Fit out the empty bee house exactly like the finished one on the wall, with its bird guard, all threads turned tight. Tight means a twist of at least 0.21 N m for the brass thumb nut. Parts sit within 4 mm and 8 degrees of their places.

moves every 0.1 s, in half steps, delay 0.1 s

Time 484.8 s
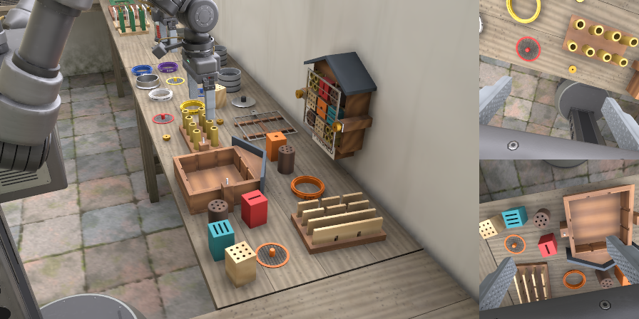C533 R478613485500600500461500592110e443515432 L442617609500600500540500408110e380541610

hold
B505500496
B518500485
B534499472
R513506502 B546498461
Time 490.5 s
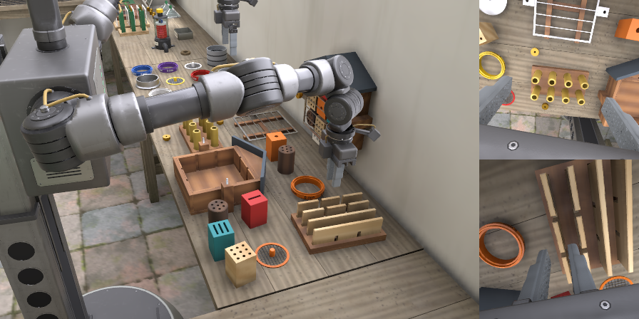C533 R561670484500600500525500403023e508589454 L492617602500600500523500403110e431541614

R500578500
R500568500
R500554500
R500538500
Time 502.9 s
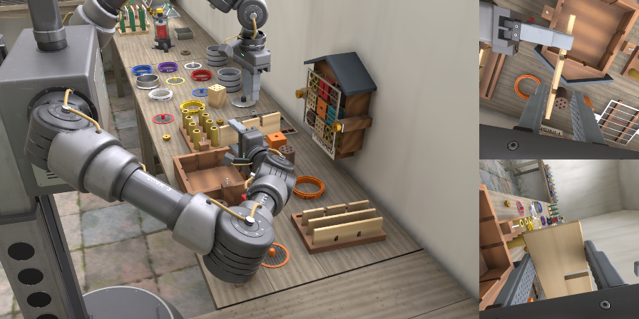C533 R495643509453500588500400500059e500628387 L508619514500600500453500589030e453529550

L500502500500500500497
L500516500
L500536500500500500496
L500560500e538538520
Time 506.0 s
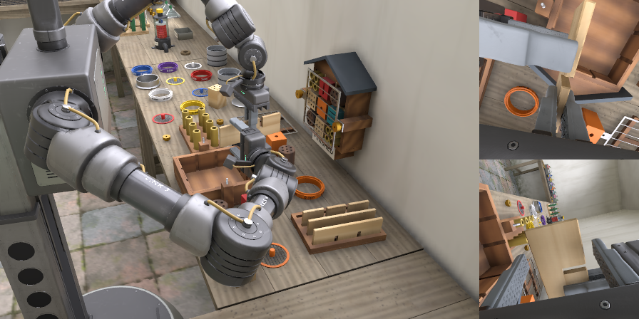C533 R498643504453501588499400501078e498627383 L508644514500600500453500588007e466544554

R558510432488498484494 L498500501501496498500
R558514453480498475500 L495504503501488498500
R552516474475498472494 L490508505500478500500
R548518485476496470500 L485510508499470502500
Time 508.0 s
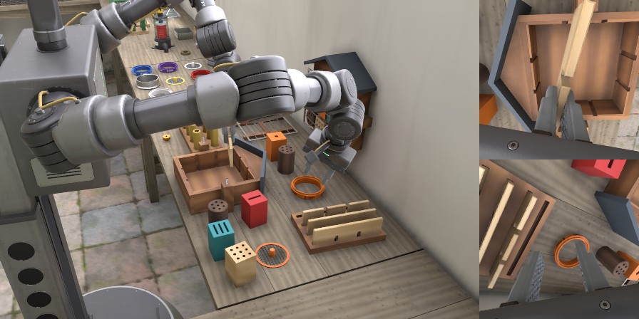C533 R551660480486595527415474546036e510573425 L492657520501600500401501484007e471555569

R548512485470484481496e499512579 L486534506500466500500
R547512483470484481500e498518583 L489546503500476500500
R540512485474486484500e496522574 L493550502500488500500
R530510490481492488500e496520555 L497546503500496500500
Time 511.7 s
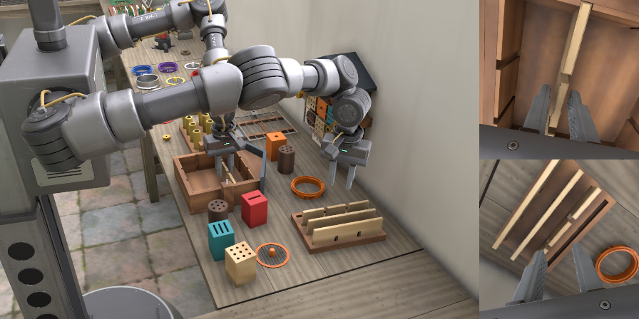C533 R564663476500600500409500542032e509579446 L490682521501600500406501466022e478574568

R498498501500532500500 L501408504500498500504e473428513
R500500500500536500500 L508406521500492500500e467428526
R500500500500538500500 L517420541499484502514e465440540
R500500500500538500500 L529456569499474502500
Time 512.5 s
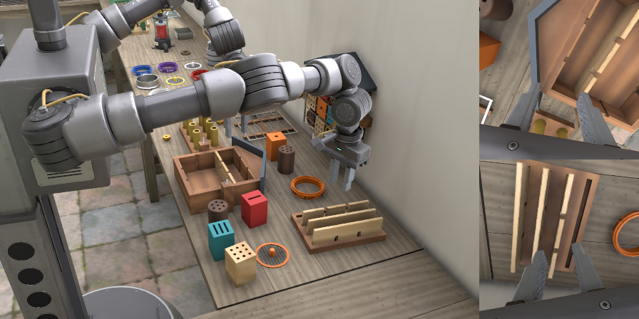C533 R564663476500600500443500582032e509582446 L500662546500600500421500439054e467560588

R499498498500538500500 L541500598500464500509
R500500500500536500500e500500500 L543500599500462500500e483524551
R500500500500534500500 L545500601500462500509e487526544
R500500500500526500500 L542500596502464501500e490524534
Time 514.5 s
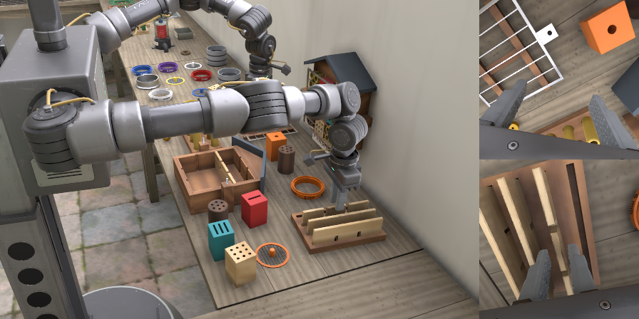C533 R564683476500600500476500597023e510596448 L517661583500600500459500409076e462570604

R500538500
R500520500
hold
hold
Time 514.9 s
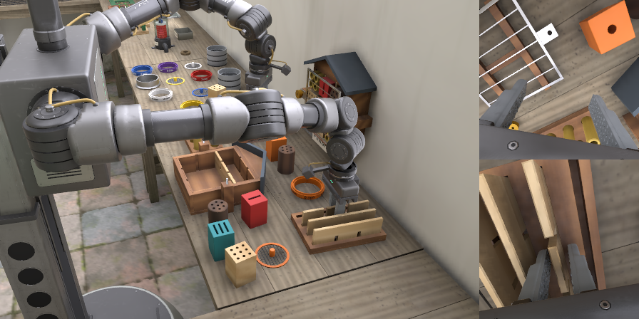C533 R564688476500600500476500597023e510600448 L517661583500600500459500409076e462570604

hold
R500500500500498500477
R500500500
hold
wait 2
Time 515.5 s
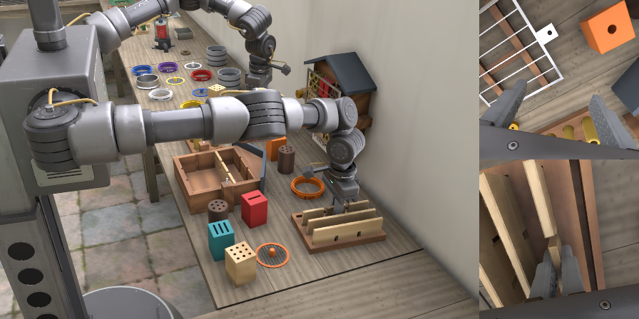C533 R564688476500600500475500597007e510600448 L517661583500600500459500409076e462570604

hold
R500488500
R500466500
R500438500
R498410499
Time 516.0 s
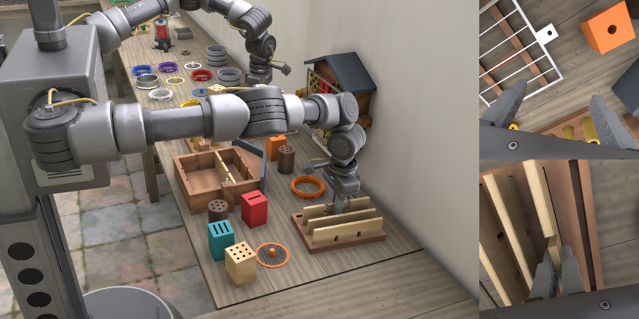C533 R564681476500600500475500597008e510595447 L517662583500600500459500409076e462570604

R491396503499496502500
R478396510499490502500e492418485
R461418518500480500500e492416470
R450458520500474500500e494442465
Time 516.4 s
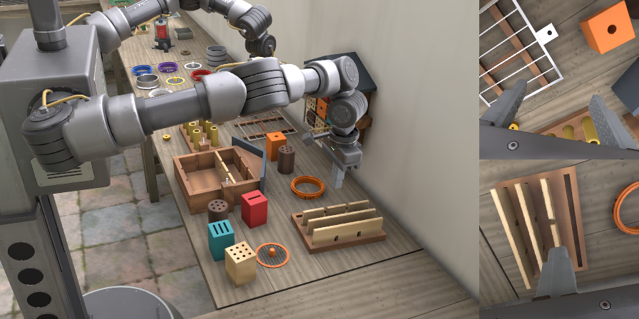C533 R560660478500600500467500595000e509578443 L517661583500600500459500409076e462570604

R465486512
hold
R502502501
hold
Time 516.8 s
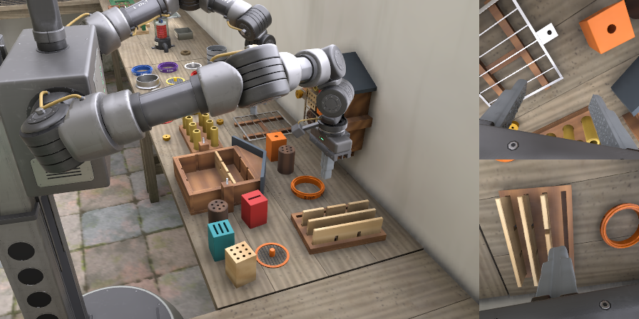C533 R555659480500600500461500592000e509575440 L517661583500600500459500409076e462570604

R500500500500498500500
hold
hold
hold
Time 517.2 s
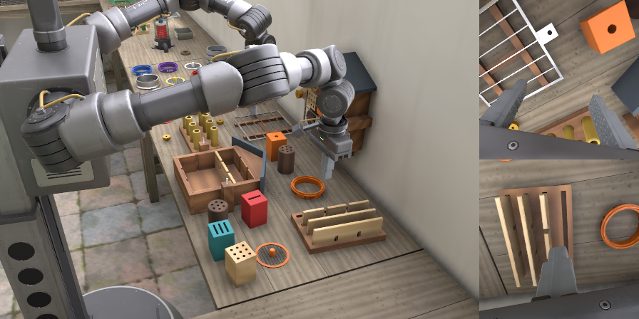C533 R555659480500600500460500592000e509575440 L517661583500600500459500409076e462570604

R502500501500500500510
R507504496500504500509
R516508490500510500523
R527512485500516500500
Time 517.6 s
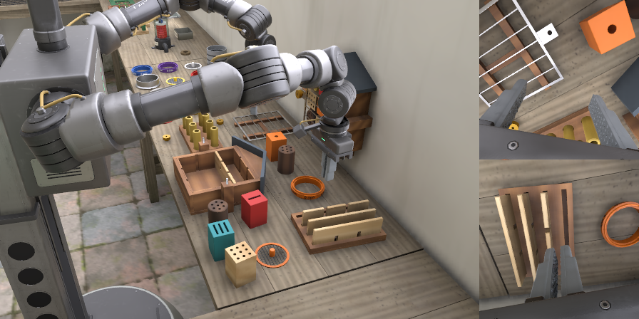C533 R557660479500600500463500593010e509577441 L516661583500600500459500409076e462570604

R536516484500520500520
R531514486500516500500
R521510492500512500500
R509504497
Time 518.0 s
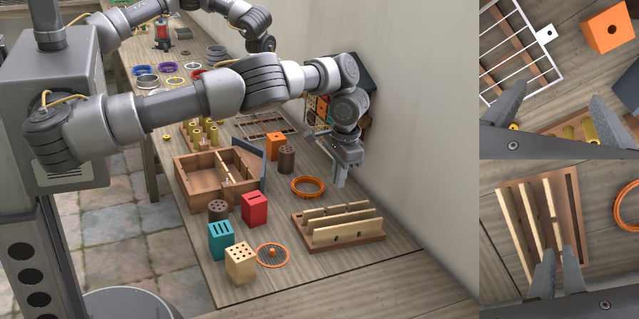C533 R563662476500600500474500597014e509582446 L517662583500600500459500409076e462570604

hold
hold
hold
hold
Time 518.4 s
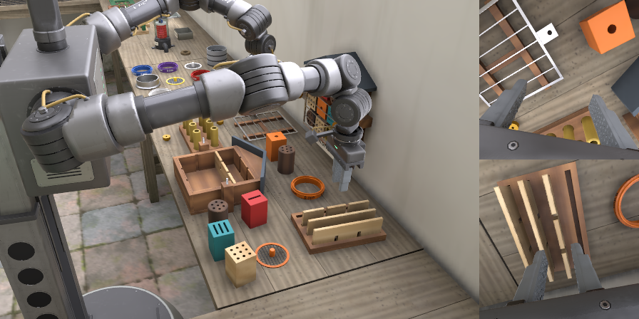C533 R564663476500600500475500597030e509582446 L517661583500600500459500409076e462570604

hold
R500516500
R500536500500500500492
R500562500
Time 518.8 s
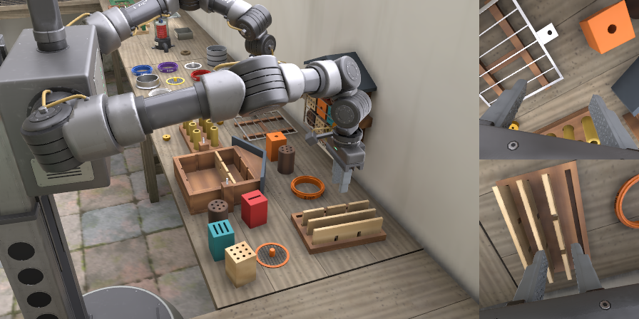C533 R564666476500600500475500597030e510585446 L516661583500600500459500409076e462570604

R502576501
R500580500
R500570500
R500554500
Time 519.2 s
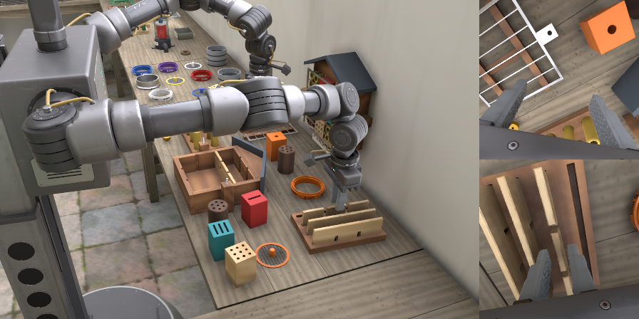C533 R564682476500600500475500597022e510596448 L517662583500600500459500409076e462570604

R500538500
R500520500
hold
hold
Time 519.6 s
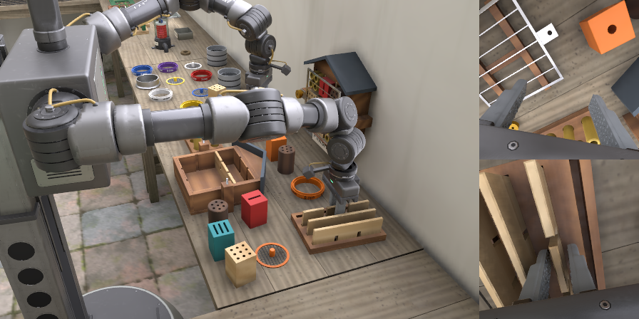C533 R564688476500600500475500597022e510600449 L517661583500600500459500409076e462570604

hold
R500498500500500500478
hold
hold
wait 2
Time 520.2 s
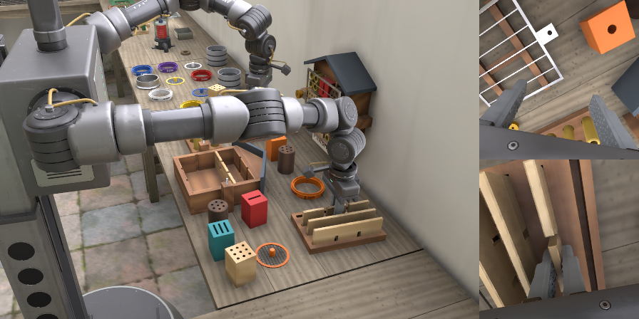C533 R564687476500600500475500597008e510600449 L517661583500600500459500409076e462570604

hold
R500488500
R500468500
R500438500
R498410499e500432487
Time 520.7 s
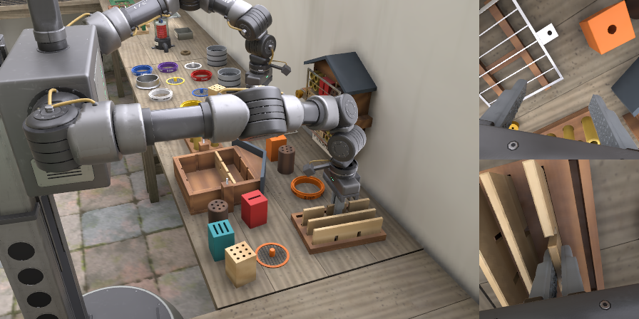C533 R564683476500600500475500597007e510595448 L517662583500600500459500409076e462570604

R491396503500496500500e496420486
R477396508500490500500e493420481
R459418517499480502500e492430479
R442454526499470502500
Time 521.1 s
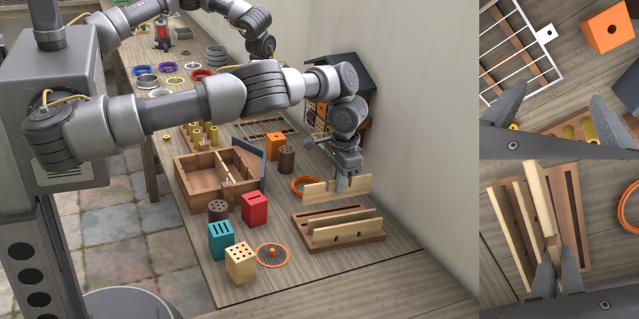C533 R561662477501600500470500595007e509578443 L517662583500600500459500409076e462570604

R432482532500464500500
R428496532500462500500
R428498532500462500500
R428500532499462502500
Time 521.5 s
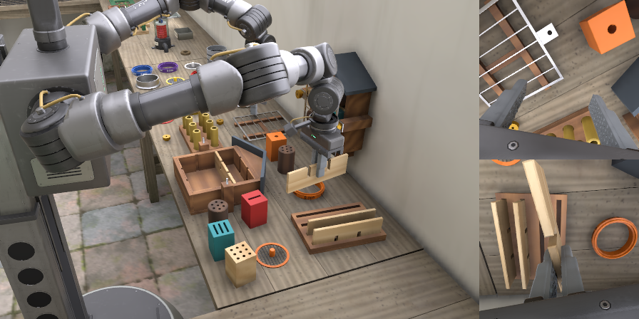C533 R547658484501600500446501584007e509572437 L517661583500600500459500409076e462570604

R428500532499460502500
R428500532501460502500e493480502
R430498531502462501500e494482507
R428498532500462500500e494486513
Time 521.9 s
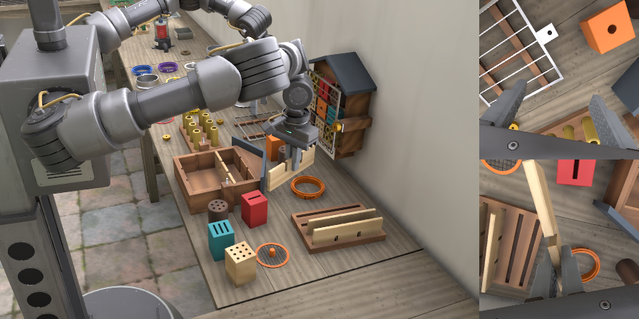C533 R531658491500600500424500565007e507569437 L517662583500600500459500409076e462570604

R428500532500462500500e494490519
R428500532499462502500e493492523
R428500532499462502500e492492527
R428498532500462500500e491490529
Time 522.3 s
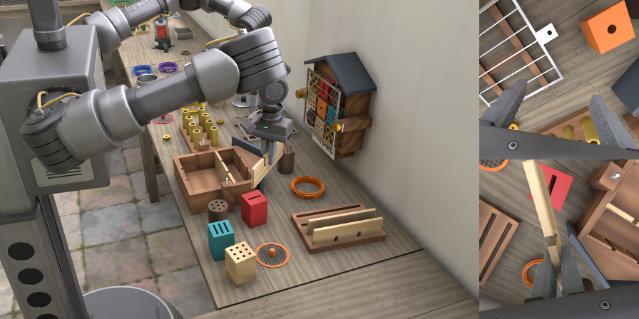C533 R518658497500600500410500544007e506567440 L517662583500600500459500409076e462570604

R428498532500462500500e490492533
R429500533500462500500e488490534
R428500532499462502500e487490538
R428500532499462502500e486490540
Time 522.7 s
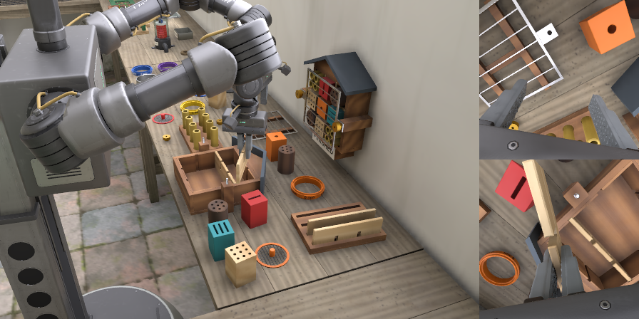C533 R500658505501600500401501513007e503565449 L517661583500600500459500409076e462570604

R428500532502462501500
R429500533502462501500
R430502531500462500500
R430508531500462500500
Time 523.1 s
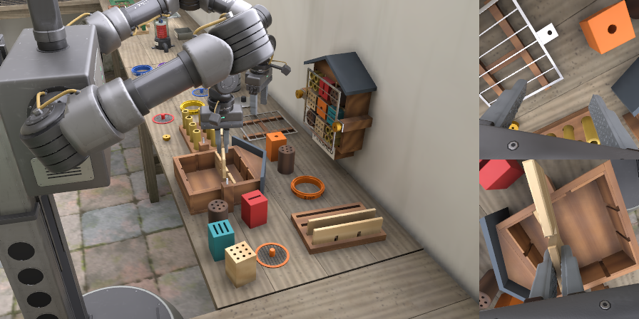C533 R485658512500600500401500485007e500564459 L517661583500600500459500409076e462570604

R444524525500470500500
R468542515499482502500
R488550505
R498548501e504530514
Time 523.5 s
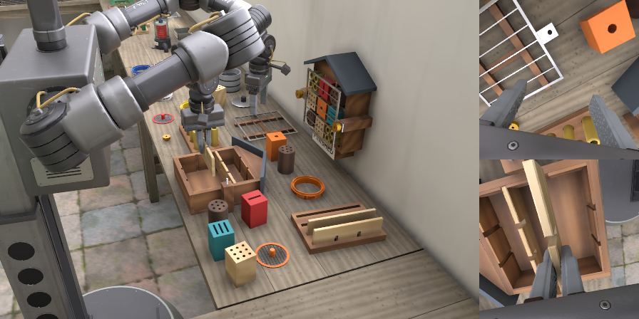C533 R475665516500600499406500466007e498569467 L516661583500600500459500409076e462570604

R500532500
R498514499501500498500
R498502499
hold
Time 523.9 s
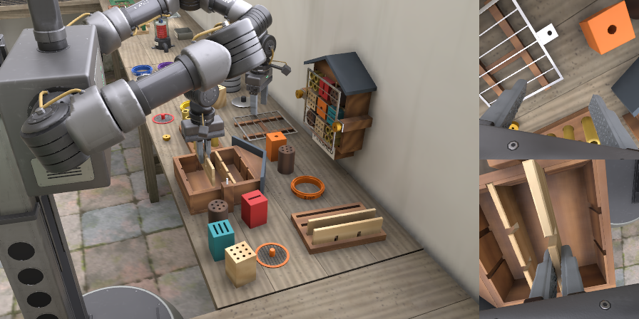C533 R475671516500600500406500467007e498572468 L517661583500600500459500409076e462570604

hold
hold
hold
R500500500
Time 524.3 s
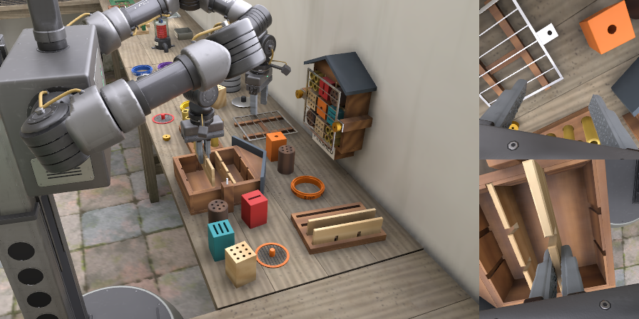C533 R475671516500600500406500467007e498572468 L517661583500600500459500409076e462570604

R501504498
R501506498
R501508498
R500508500
R500508500
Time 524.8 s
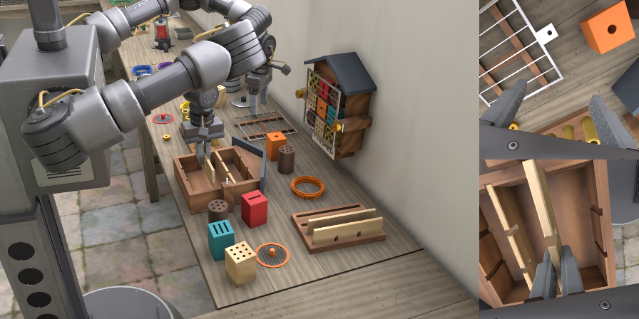C533 R475672516500600500406500466007e499573468 L517661583500600500459500409076e462570604

hold
hold
hold
R500514500
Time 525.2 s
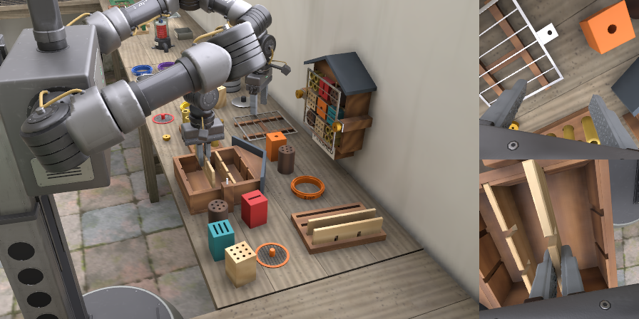C533 R475673516500600500406500466007e499573468 L517661583500600500459500409076e462570604

R500530500
R500546500
R500554500
R501548498
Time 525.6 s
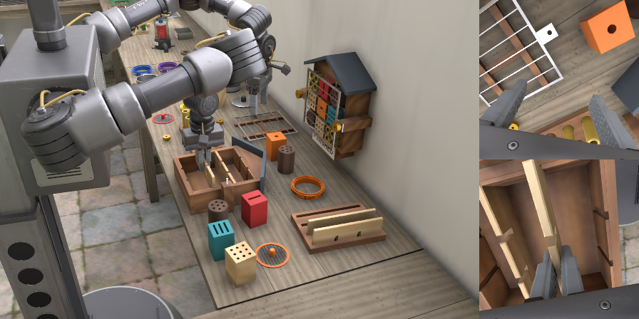C533 R475680516500600500406500467007e500581470 L517661583500600500459500409076e462570604

R500536500
R500518500
hold
hold
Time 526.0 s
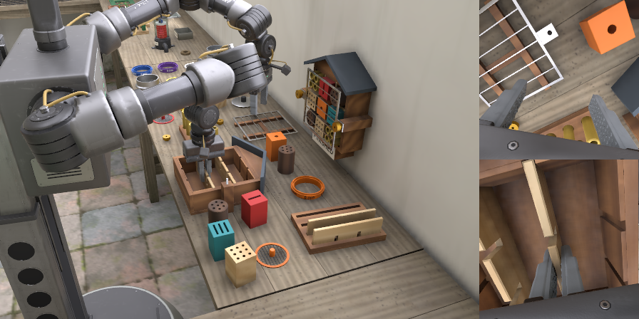C533 R475687516500600500406500466007e500585471 L517661583500600500459500409076e462570604

R500500500500500500515
hold
hold
hold
hold
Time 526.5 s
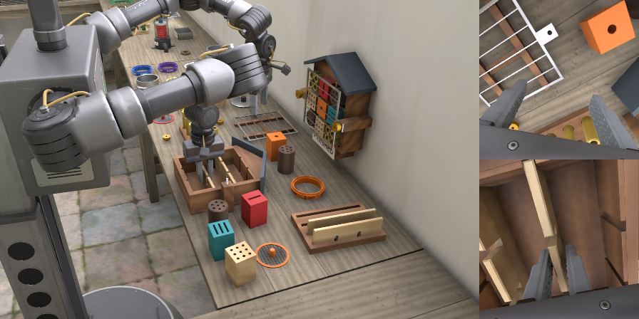C533 R475687516500600500406500466022e500585471 L517661583500600500459500409076e462570604

hold
R500488500
R500468500
R501438498e495448488
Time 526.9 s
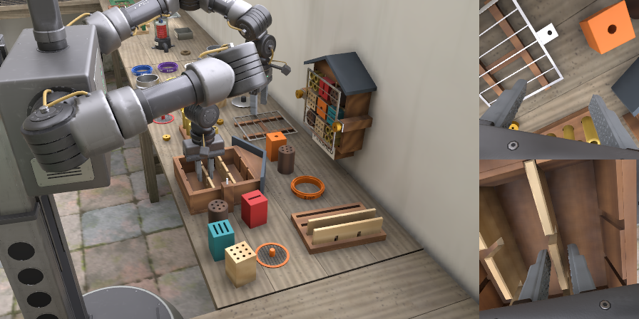C533 R475684516500600500406500466022e500582471 L517662583500600500459500409076e462570604

R501410498500498500500e491424481
R516410490500490500500e496426465
R545432474500478500500e505444447
R570460463499468502500e515464438
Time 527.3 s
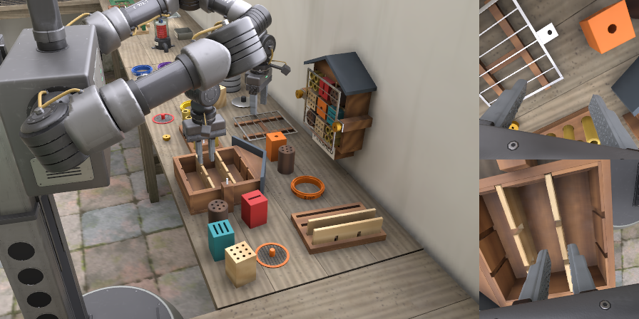C533 R479666514501600500409501459022e500568463 L516661583500600500459500409076e462570604

R582484458499464502500
R583496454500462500503
R580498455500462500500
R580498457500462500500
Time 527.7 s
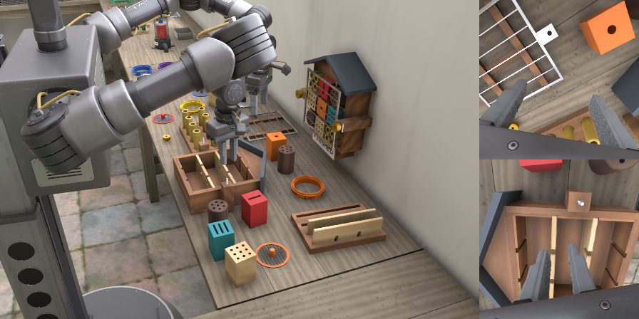C533 R497664504499600500424499436025e503565450 L517662583500600500459500409076e462570604

R582498456501462498500
R585498455501462498500e506492460
R582498456501462498500e502488467
R582498456500460500500
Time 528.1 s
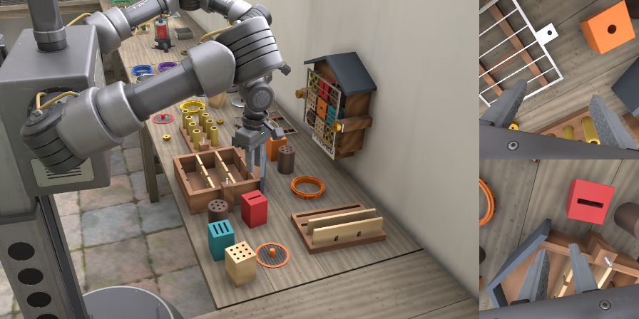C533 R515664495500600500445500417025e505564441 L517662583500600500459500409076e462570604

R580498455500460500500
R582498456501460498503e507508475
R582498456501462498500e509516476
R583500454498462499500e512526483
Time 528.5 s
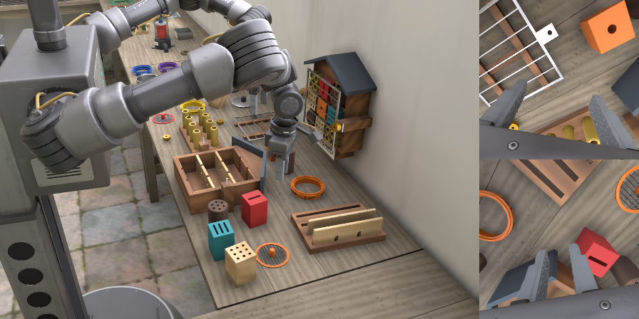C533 R532663486500600500471500404028e506565436 L517661583500600500459500409076e462570604

R582500456498462499500e513534485
R582498458501460498500e511530491
R582498456501460498500e509528498
R580498455501462498500e509530511
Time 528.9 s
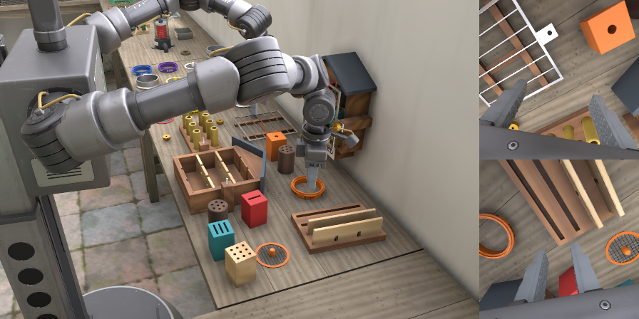C533 R550663476500600500499500400028e509572434 L517661583500600500459500409076e462570604

R580500457500462500500e506532523
R570498463500466500500e505536531
R552498474499474498500e503530530
R530500484499484498500
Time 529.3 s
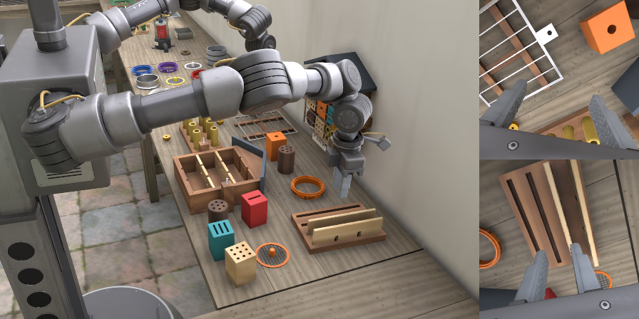C533 R565663468499600500523501403028e510579439 L517662583500600500459500409076e462570604

hold
hold
R500498500
hold
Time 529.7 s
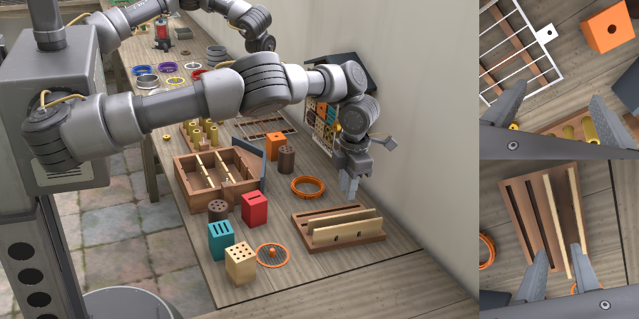C533 R566663467500600500525500403028e510579440 L517661583500600500459500409076e462570604

R490500497
R469500491
R456498487
R454496486
